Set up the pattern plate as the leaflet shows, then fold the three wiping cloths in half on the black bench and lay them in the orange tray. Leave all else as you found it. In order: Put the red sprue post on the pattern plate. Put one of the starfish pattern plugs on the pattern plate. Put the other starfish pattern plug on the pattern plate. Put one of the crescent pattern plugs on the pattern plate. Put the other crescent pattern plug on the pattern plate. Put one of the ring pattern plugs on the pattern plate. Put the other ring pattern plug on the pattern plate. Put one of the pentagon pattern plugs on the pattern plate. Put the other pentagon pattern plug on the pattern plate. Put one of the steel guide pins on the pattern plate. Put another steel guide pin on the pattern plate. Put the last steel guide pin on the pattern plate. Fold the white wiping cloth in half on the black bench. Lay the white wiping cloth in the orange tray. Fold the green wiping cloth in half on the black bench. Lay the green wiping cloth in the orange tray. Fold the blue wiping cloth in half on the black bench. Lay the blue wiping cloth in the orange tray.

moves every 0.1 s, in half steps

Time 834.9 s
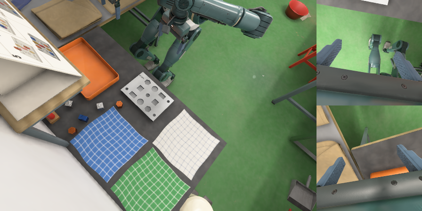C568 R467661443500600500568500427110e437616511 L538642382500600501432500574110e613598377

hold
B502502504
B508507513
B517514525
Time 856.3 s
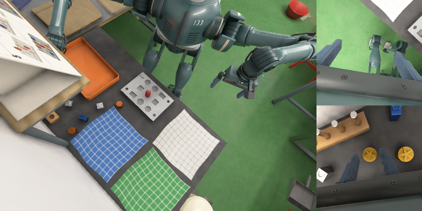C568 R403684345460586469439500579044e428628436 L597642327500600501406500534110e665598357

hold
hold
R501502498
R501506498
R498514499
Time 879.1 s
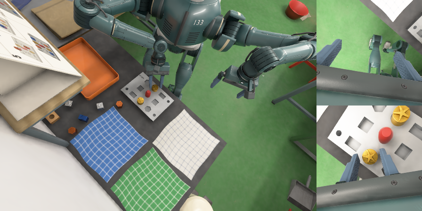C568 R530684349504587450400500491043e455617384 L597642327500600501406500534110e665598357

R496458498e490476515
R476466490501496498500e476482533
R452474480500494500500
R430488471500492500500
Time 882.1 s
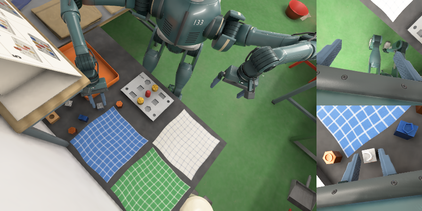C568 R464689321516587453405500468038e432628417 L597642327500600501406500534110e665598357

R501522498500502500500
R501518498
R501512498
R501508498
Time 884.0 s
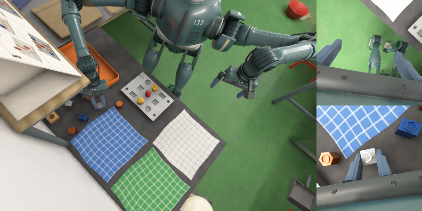C568 R464691320516587453405500468027e432629416 L597642327500600501406500534110e665598357

R500462500
R502454501
R506454501500502500500
R522458500500510500500
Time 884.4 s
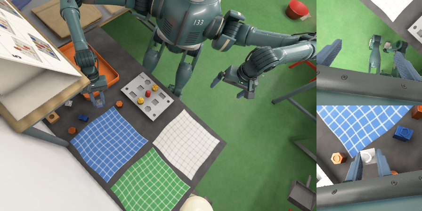C568 R465681320515587452405500470027e432626417 L597642327500600501406500534110e665598357

R546466499500520500500
R564480499500528500500e516470470
R574492500500532500500e521470459
R581496499500536500500e530470446
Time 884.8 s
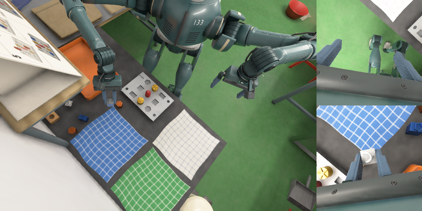C568 R480677320504587450400500491027e435620411 L597642327500600501406500534110e665598357

R581496499500536500500
R581496499500536500500
R580496501499536497500
R580496501499536497500
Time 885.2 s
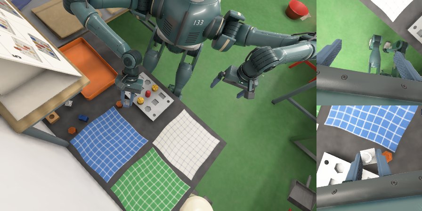C568 R497677321491587451402500519027e444615397 L597642327500600501406500534110e665598357

R580498505501536498500
R578498511500536500500
R575500516500536500500e573482441
R572502521500536500500e574484448
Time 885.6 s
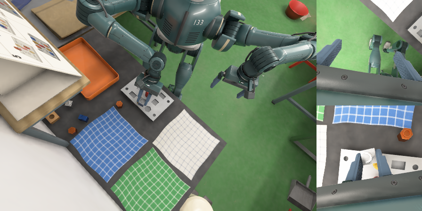C568 R514676323477587456411500545027e460611382 L597642327500600501406500534110e665598357

R569502529500536500500e573492454
R567504532501534498500e572496461
R560510531501530498500
R541520521500522500500
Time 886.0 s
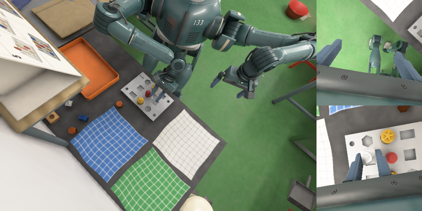C568 R528678330467587462424500565027e475610373 L597642327500600501406500534110e665598357

R521530511500512500500
R509532505
R502530501
R500520500
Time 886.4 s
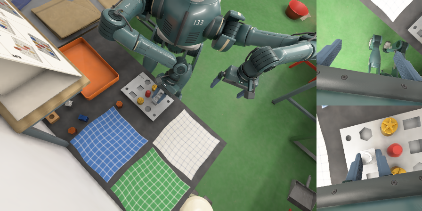C568 R530685331466587464426500568027e479614370 L597642327500600501406500534110e665598357

R500512500
R500506500
hold
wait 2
R498500499500502500500
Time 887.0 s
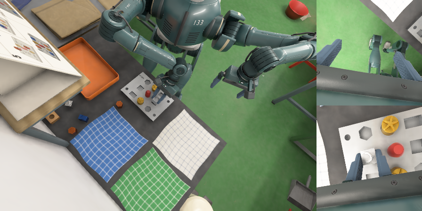C568 R530686331466587463426500568027e480615370 L597642327500600501406500534110e665598357

R499502497
R499504497
R499504497
R498506499498500499500
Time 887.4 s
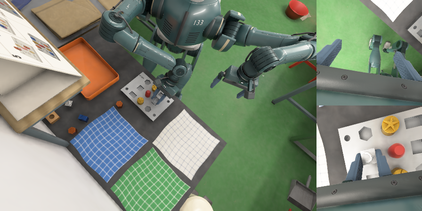C568 R529687330466587464427500568027e480615370 L597642327500600501406500534110e665598357

R500506500
R500506500
hold
R502502501
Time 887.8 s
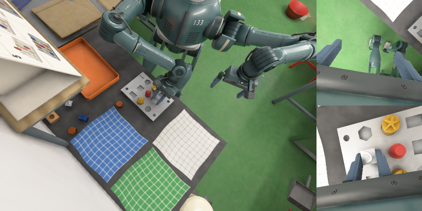C568 R529688330466587463427500568027e479616369 L597642327500600501406500534110e665598357

hold
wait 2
R500502500
R500504500
R500508500
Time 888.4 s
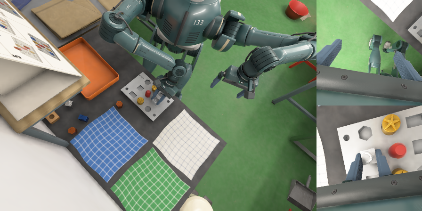C568 R530688330466587463427500568027e480616369 L597642327500600501406500534110e665598357

R500508500
R500510500
R500512500502500501500
R500510500
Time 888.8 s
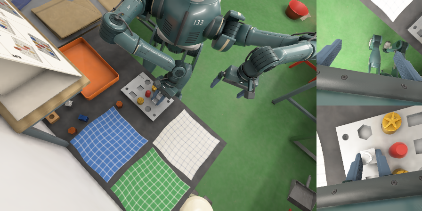C568 R530690330466587463427500568027e480617369 L597642327500600501406500534110e665598357

R500508500
hold
hold
R500506500500500500510
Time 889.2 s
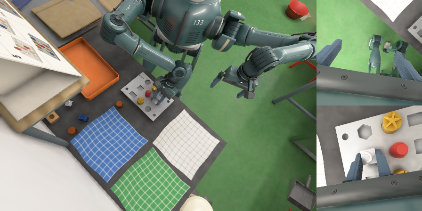C568 R530690330466586463427500568027e480617369 L597642327500600501406500534110e665598357

R500506500500500500509
hold
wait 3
R498498499
R498488499
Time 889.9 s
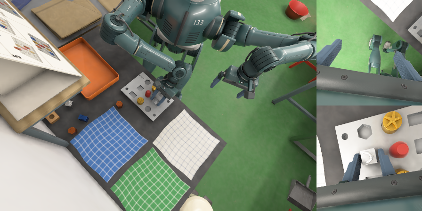C568 R530690330466587464427500568036e480617369 L597642327500600501406500534110e665598357

R500474500
R502462501
R500456500
R493458501500502500500
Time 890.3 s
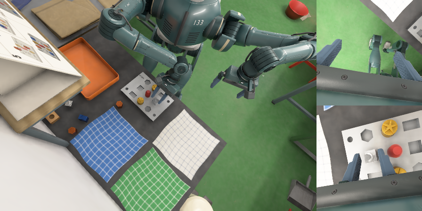C568 R530682330466587463427500568036e479613370 L597642327500600501406500534110e665598357

R468466497500510500500
R437474495500518500500
R413488494500524500500e452486527
R401498492500528500500e446494531
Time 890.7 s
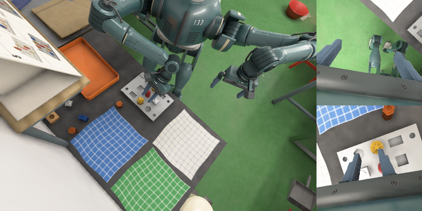C568 R515677329461586469438500578036e472610375 L597642327500600501406500534110e665598357

R396502492500530500500
R395504493500532500500
R395504493500532500500
R395502493500530500500
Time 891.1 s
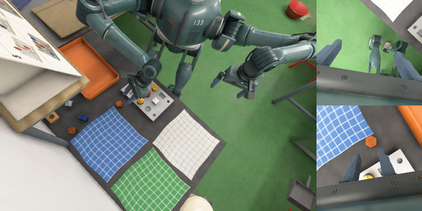C568 R491678327455587479458500591036e459612382 L597642327500600501406500534110e665598357

R396502492499530502500
R396502492501530503500
R396502492502530501500e471506526
R398502492500530500500e474506525
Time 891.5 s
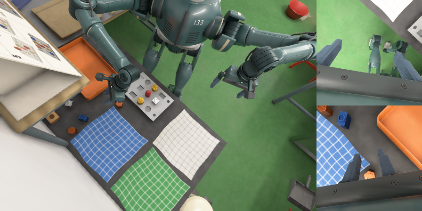C568 R468678325451587491481500598036e452614388 L597642327500600501406500534110e665598357

R398502492500530500500e478508520
R400502493500528500500e483510516
R406504494499526502500e487510511
R412508495499522502500
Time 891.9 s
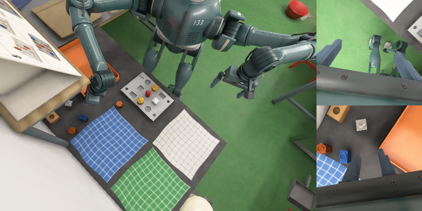C568 R447679324450587501502500600036e448616392 L597642327500600501406500534110e665598357

R424512495500514500500
R435516496500508500500
R446518495499504502500
R455520495
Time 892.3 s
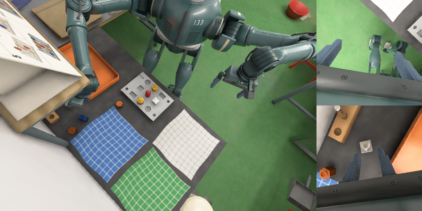C568 R433683323450587504508500600036e446620393 L597642327500600501406500534110e665598357

R468516497
R480510499
R491504500
hold
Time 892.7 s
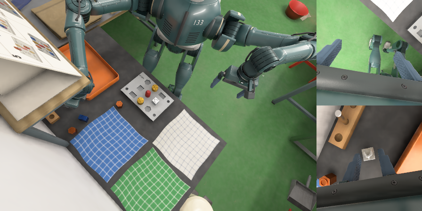C568 R429685322450586504507500600036e445621393 L597642327500600501406500534110e665598357

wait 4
R501500498
hold
hold
hold
R500502500
